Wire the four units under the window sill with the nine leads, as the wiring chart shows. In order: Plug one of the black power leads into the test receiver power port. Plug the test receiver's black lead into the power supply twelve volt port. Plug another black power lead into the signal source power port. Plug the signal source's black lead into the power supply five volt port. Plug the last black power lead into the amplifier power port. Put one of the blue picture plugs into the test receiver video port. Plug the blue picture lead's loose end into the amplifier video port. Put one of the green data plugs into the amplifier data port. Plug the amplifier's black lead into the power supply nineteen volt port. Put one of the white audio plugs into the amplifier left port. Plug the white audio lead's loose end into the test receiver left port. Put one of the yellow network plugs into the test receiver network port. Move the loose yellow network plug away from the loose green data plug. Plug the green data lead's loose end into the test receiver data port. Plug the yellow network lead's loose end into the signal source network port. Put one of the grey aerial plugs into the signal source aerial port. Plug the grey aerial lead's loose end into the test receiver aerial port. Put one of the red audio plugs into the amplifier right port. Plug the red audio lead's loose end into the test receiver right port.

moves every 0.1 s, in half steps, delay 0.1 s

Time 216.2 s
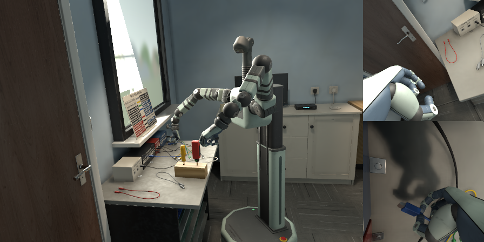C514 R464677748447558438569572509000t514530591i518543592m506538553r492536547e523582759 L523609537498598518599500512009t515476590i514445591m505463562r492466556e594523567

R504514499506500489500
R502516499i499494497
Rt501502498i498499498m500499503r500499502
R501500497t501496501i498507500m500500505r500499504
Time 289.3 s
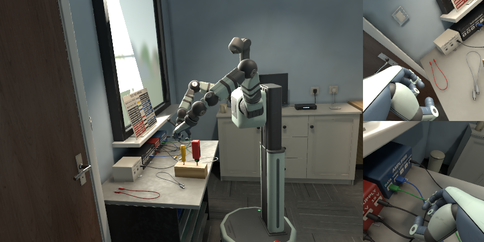C514 R467660727440580495531529591008t515525590i515555592m505536563r492534556e519563724 L497609560502599516599499489013t514479591i514442592m506463562r492466556e582527562

B480530555
B478532559
B479530557
B484524546
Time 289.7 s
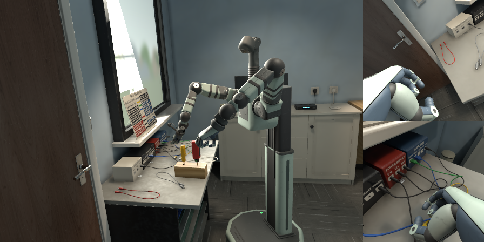C514 R470659687441580486515528595008t515525590i515555592m505536563r492534556e520563695 L528610527499598518600500506013t514479591i514442592m506463562r492466556e610527546

B490516530
B496506512
hold
hold
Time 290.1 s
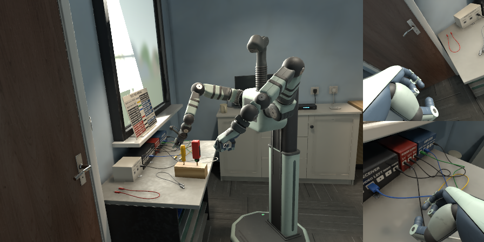C514 R471659676442580482509528596008t515525590i515555592m505536563r492534556e521564686 L538609519498598517599500512013t514479591i514442592m506463562r492466556e618527542

hold
hold
hold
hold
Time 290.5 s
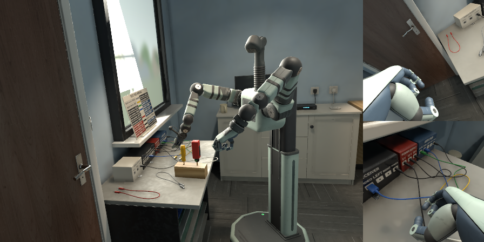C514 R471659676442580482510528595008t515525590i515555592m505536563r492534556e521563687 L537609520498598517599500512013t514479591i514442592m506463562r492466556e618527542

hold
R501502504502498499500
R517504504511490496500
R538508504521480494500
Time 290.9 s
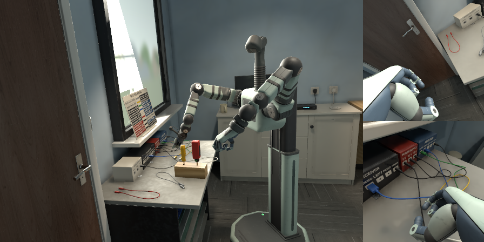C514 R472660676444581483507524597008t515525590i515555592m505536563r492534556e521564685 L537609520498599517599500512013t514479591i514442592m506463562r492466556e618527542

R555524504527474493500
R567542506530474494500
R563554507525480497500
R553560504517484500500
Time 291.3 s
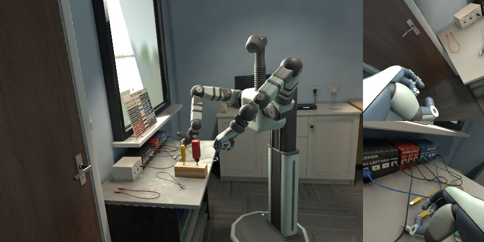C514 R485668677450586491489504599008t515525590i515555592m505536563r492534556e521570676 L538609520498599517599500512013t514479591i514442592m506463562r492466556e618527542

R534554504509492501500
R519540503
R510520504
R503506503
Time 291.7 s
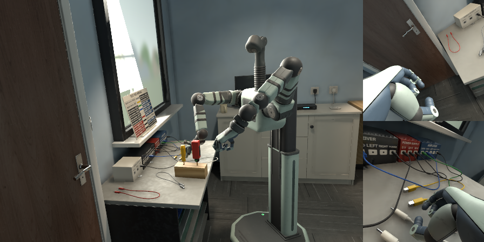C514 R490677678450586493486500599008t515525590i515555592m505536563r492534556e521578671 L537609520498599517599500512013t514479591i514442592m506463562r492466556e618527542

R501500502
hold
R501500502t500501500i500498500
R491508499499502498500t500502499i501498499
R482518499t500501500i500499500
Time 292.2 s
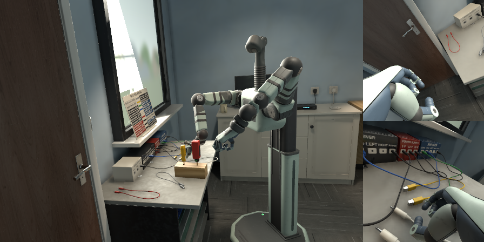C514 R490678677450587493486500599008t515525590i515554592m505536562r492534556e521579671 L537609520498599517599500512013t514479591i514442592m506463562r492466556e618527542

R482522499500502500500t500502499i500498499
R487522499500502500500t500505498i500495498m500500498r500500498
R492520501t500500501i500500501m500501500r500500499
R494518502i500501501r500500501
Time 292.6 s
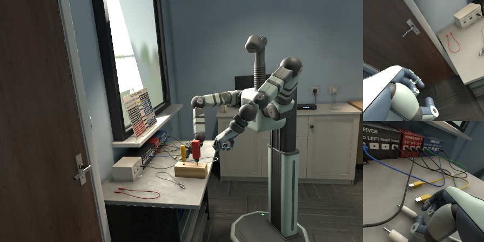C514 R486683677451587494488500599003t515528589i515551590m505536561r492534555e521583670 L537609520498599517599500512013t514479591i514442592m506463562r492466556e618527542

R498512501m500500501r500500501
hold
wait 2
R501500504
R501502504
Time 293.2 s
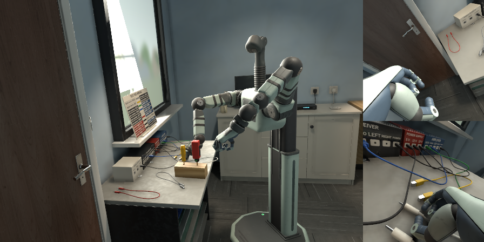C514 R485685677451587494488500599006t515526591i515553592m505536562r492534555e521585670 L537609520498599517599500512013t514479591i514442592m506463562r492466556e618527542

R501504502
R501506502
hold
R501504502
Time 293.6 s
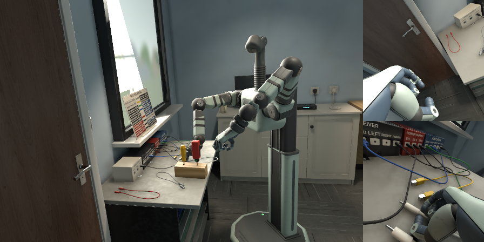C514 R485686677451587494488500599006t515526590i515553592m505536562r492534555e521586669 L537609520498599517599500512013t514479591i514442592m506463562r492466556e618527542

R501506502t499504500i500497500
Rt499506500i500496500
Rt499505500i500496500
Ri500496500
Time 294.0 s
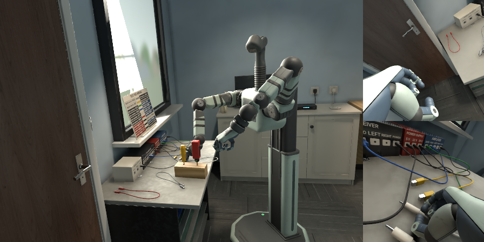C514 R485686677451587494488500599001t515530590i515550591m505536562r492534555e521586669 L538609520498598517599500512013t514479591i514442592m506463562r492466556e618527542

Ri500496501
Rt499497501i500496501
Rt499499499i500499499
R503504501t500503498i501498498m500500498r500500498
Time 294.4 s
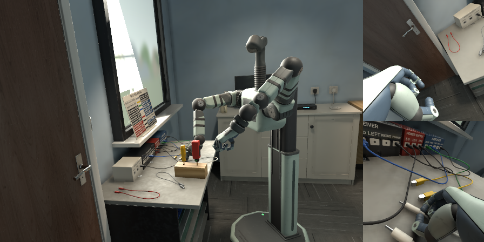C514 R485686677451587494488500599000t515530590i515547592m505536562r492534555e521586669 L538609520498599517599500512013t514479591i514442592m506463562r492466556e618527542

Rt500505497i500497497m500500497
Ri500497498r500500497
R503504501t500505498i501496498m500500497
Ri501496499m500500497r500500498
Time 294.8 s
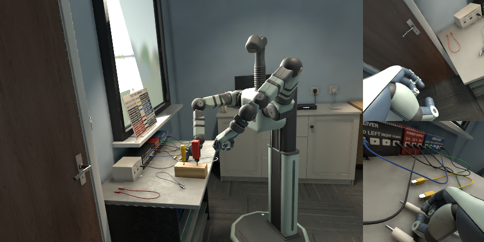C514 R485686677451587494488500599000t515530589i516548590m505536559r492534553e521586669 L537609520498599517599500512013t514479591i514442592m506463562r492466556e618527542

hold
Rm500500497r500500498
hold
R501506502
Rm500500498r500500498
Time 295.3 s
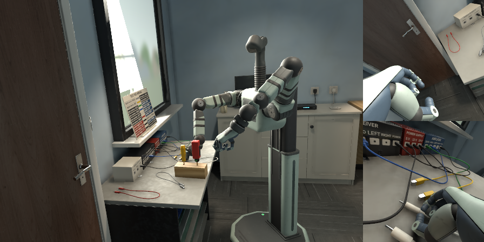C514 R485686677451587494488500599000t515530589i516547591m505537555r492534550e521586669 L538609520498598517599500512013t514479591i514442592m506463562r492466556e618527542

hold
hold
R503498501i500495498m500501499r500501498
R503490501
R512484504
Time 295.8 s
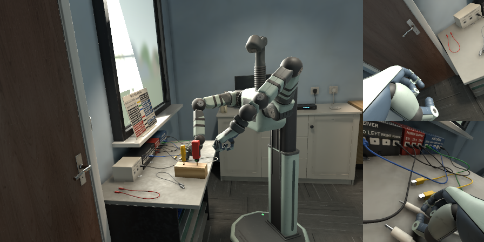C514 R486686677451587494488500599000t515530590i515547591m505537553r492535548e521586669 L537609520498599517599500512013t514479591i514442592m506463562r492466556e618527542

R525478507t500503499i500497499r500501500
R525462507i500498499m500500501r500501501
R518448508m500500502
R512448508r500500502e504450500
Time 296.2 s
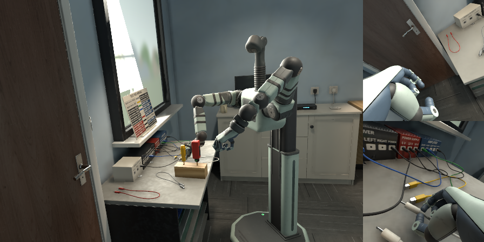C514 R490677678451587494488500599000t515530590i515547591m505537554r492536548e521578671 L537609520498599517599500512013t514479591i514442592m506463562r492466556e618527542

R509458507t500502499m500500502e509454490
R506476504e507474491
hold
hold
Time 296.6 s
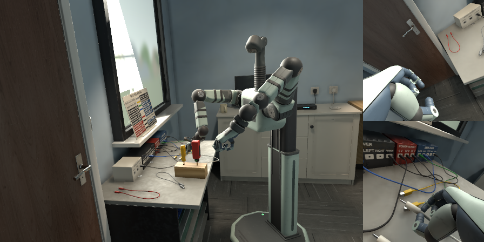C514 R491672679451587494488500599000t515530590i515547591m505537555r492536549e522572670 L537609520498598517599500512013t514479591i514442592m506463562r492466556e618527542

R499500503
R500496504
R497482519
R493466535498502501500
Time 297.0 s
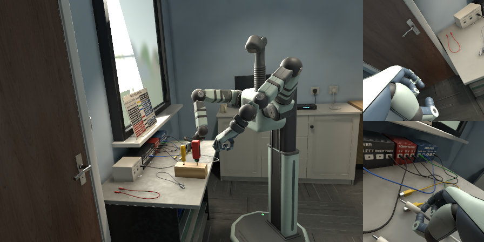C514 R491671679451587494488500599000t515530590i515547591m505537556r492536549e522572670 L537609520498599517599500512013t514479591i514442592m506463562r492466556e618527542

R487456555497504499500
R483452571495506498500
R483456580493508499500
R482462585493510499500
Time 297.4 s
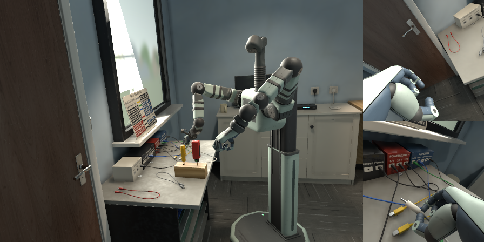C514 R487660694451587493492504600000t515530590i515547591m505537556r492536549e522559686 L537609520498598517599500512013t514479591i514442592m506463562r492466556e618527542

R481470587493510499500
R479478588491510499500
R480484590491512499500
R480488590491512499500
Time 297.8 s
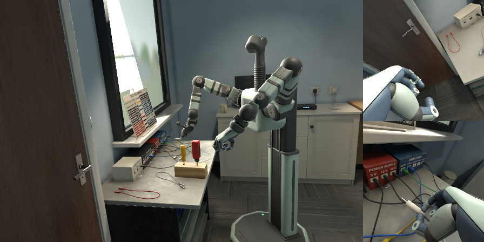C514 R482655714452587491501510599000t515530590i515547591m505537556r492536549e527553706 L537609520498598517599500512013t514479591i514442592m506463562r492466556e618527542

R479494592491512499500
R479498592491512499500
R478502591489510500500
R477508589490510502500
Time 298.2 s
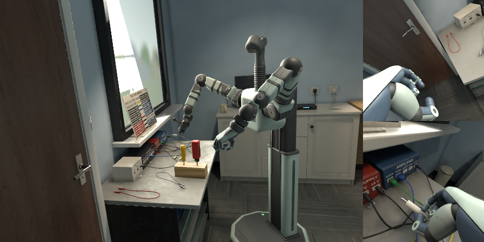C514 R478655731452587490509517598000t515530590i515547591m505537556r492536549e531553718 L537609520498599517599500512013t514479591i514442592m506463562r492466556e618527542

R477516587492512501500
R476520585492512501500
R475526583492510501500
R474532579494508500500t501503499i501497499
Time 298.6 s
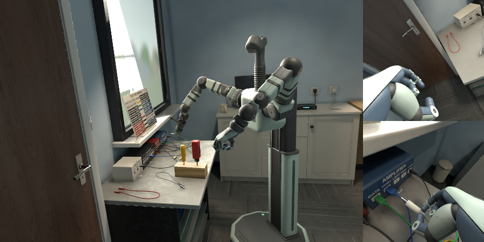C514 R472659750450586487517524596000t515530590i515547591m505537556r492536549e534558729 L537609520498599517599500512013t514479591i514442592m506463562r492466556e618527542

R476538568494508502500
R477540555
R479538539498502501500t500504499i500496498m500500499r500500499
R483536526t500503499i500497498
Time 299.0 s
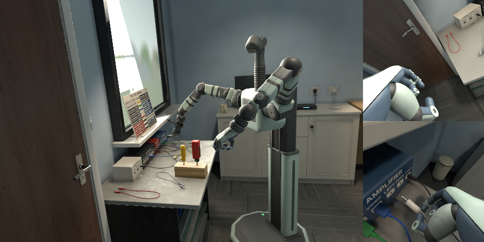C514 R467668764449585487521527594000t516531590i516547591m505537556r492536549e532569732 L537609520498599517599500512013t514479591i514442592m506463562r492466556e618527542

R485534517i500498499
R487528512t499502499
R494516507m500500501r500500501
hold
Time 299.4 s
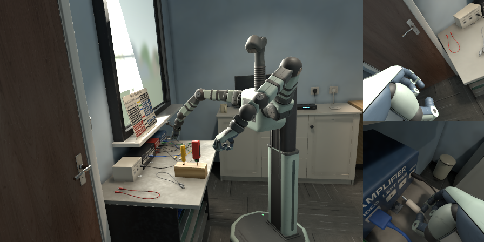C514 R463675768449585486521528594000t515531590i516547591m505537555r492536549e529580730 L537609520498599517599500512013t514479591i514442592m506463562r492466556e618527542

hold
hold
hold
hold
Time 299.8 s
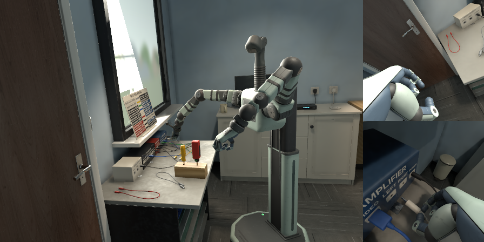C514 R463675768449585486521528594000t515531590i516547591m505537556r492536550e529580730 L537609520498599517599500512013t514479591i514442592m506463562r492466556e618527542

hold
R502496499
hold
R504498499
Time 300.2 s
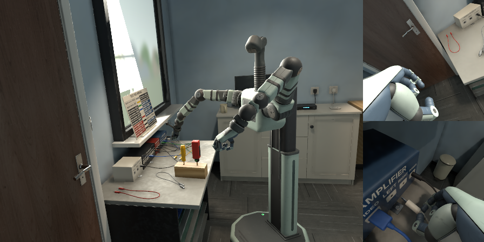C514 R463675768449585486521528594000t515531590i516547591m505537556r492536550e529580730 L537609520498599517599500512013t514479591i514442592m506463562r492466556e618527542

hold
R502498499
hold
hold
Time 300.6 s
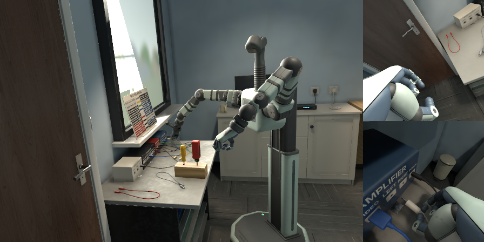C514 R463675768449585486521528594000t515531590i516547591m505537556r492536550e529580730 L537609520498599517599500512013t514479591i514442592m506463562r492466556e618527542

hold
R498498501504494490500
R493498503507488480500
R484498504506490483500
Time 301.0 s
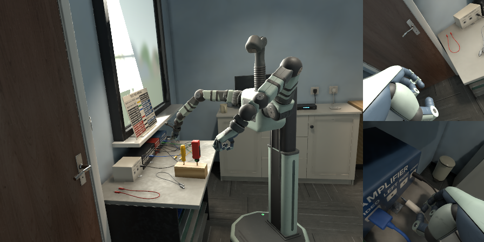C514 R462675768456589487519524595000t515531590i516547591m505537556r492536550e527582727 L537609520498599517599500512013t514479591i514442592m506463562r492466556e618527542

R482498503502494488500
hold
R500498500
R503498501502500499500
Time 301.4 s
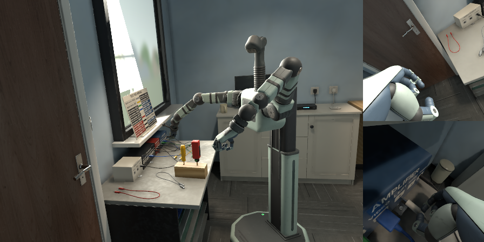C514 R460676769461591486518522596000t515531590i516547591m505537556r492536550e525586724 L537609520498599517599500512013t514479591i514442592m506463562r492466556e618527542

hold
hold
hold
hold
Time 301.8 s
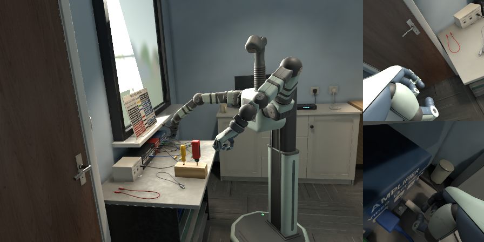C514 R460676769462591487518521596000t515531590i516547591m505537556r492536550e525587723 L537609520498599517599500512013t514479591i514442592m506463562r492466556e618527542

hold
hold
R500498500499500503500
R497498499
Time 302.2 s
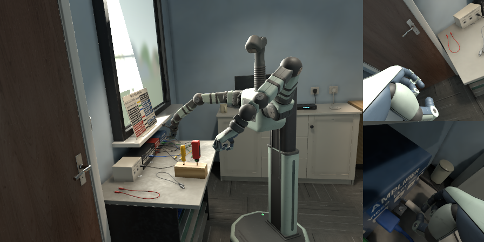C514 R459676769462591487518521596000t515531590i516547591m505537556r492536550e525586723 L537609520498599517599500512013t514479591i514442592m506463562r492466556e618527542

R496498500
R496498500
R496498501
R498498501
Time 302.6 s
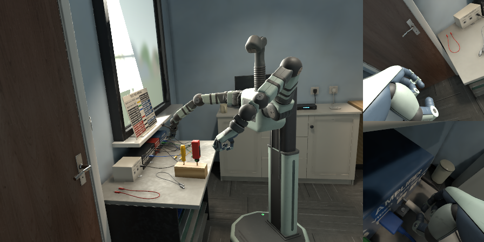C514 R458676769461591486517522596000t515531590i516547591m505537556r492536550e525588723 L537609520498599517599500512013t514479591i514442592m506463562r492466556e618527542

hold
hold
Rt500503499i500497499
R500496500501500502500t501504498i501496498
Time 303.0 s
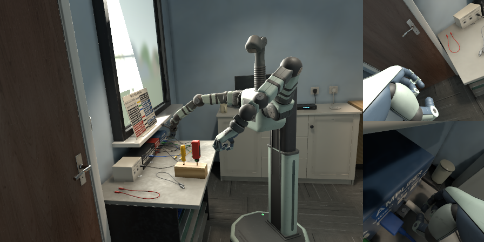C514 R458676769461591486517522596000t515531590i515547591m505537556r492536550e525589723 L537609520498599517599500512013t514479591i514442592m506463562r492466556e618527542

R500496500500502506500t501506497i501494497m500500499r500500499
R500496500502502510500t501507497m500500498r500500498
R500496500503502512500t501508496i502492496
R498496501502504510500t501509496i502491495r500501498
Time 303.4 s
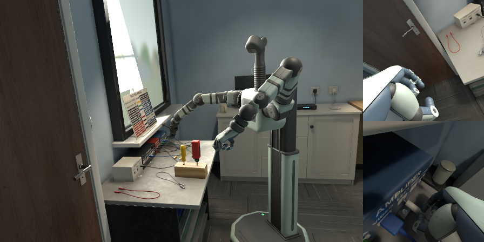C514 R458675769455589488517522596000t515532590i516547592m505537554r492536548e526587724 L537609520498599517599500512013t514479591i514442592m506463562r492466556e618527542

R498496501502504510500t501509495m500500499
R494496500
R491496499501500504500i500490494
R488494498
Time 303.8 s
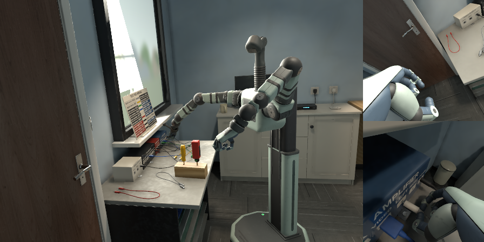C514 R457676770452587490519521596000t516532590i518547592m505537553r492537547e526586725 L537609520498599517599500512013t514479591i514442592m506463562r492466556e618527542

R485494500
R482494499
R480492497
R478492498
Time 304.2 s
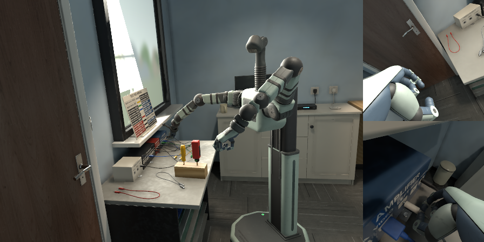C514 R457675770452587491519521596000t515532590i517547592m505537553r492537547e525589723 L538609520498599517599500512013t514479591i514442592m506463562r492466556e618527542

R473492498
R471490497
R473492496
R473488496
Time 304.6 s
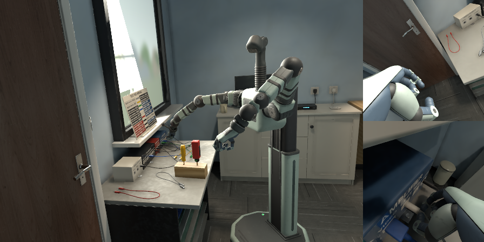C514 R455675770452587491520521596000t515532590i517547592m505537553r492537547e525591722 L538609520498599517599500512013t514479591i514442592m506463562r492466556e618527542

hold
hold
R487492499
R497494499
